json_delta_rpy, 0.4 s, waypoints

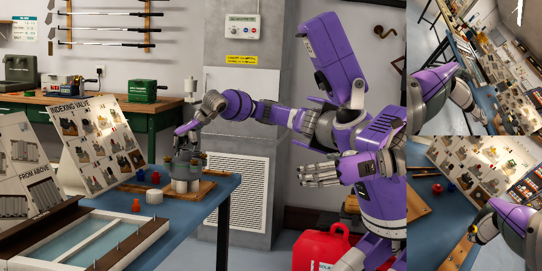R 463 -450 942, 0 0 -100, 91 -42 0, 10, tips 15 28 124, 15 63 125, 6 43 66, -10 42 57. L 420 283 1081, 33 -93 -18, -92 -36 17, 96, tips 15 12 123, 21 -106 124, 4 -106 125, -13 -107 122. Base. Camera 1173 1318 1373, -40 -90 -18, -92 40 3

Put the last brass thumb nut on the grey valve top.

{"right": {"position": {"x": 30.7, "y": 58.8, "z": 31.8}, "rotation": {"roll": -0.4, "pitch": 0.1, "yaw": 17.2}, "grip": 0.00, "thumb": {"thumb_x": 1.1, "thumb_y": 8.0, "thumb_z": -1.8}, "index": {"index_x": 0.9, "index_y": -7.0, "index_z": -2.2}, "middle": {"middle_x": 0.0, "middle_y": 0.5, "middle_z": -2.0}, "ring": {"ring_x": 0.0, "ring_y": 1.6, "ring_z": -1.6}}, "left": {"position": {"x": 0.2, "y": 0.1, "z": -0.3}}, "base": {"forward": 0.1, "left": 0.1, "turn_left": 0.0}}
